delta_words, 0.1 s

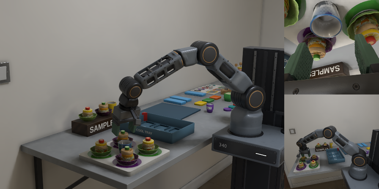R -71 490 1452, -16 96 21, -81 0 -59, 68. Base. Camera 609, 0 23 97, 100 -1 0

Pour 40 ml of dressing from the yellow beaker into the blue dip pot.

R left 6 up 5 away 40 tipnear 4 cw 8 tipright 2 B500500500
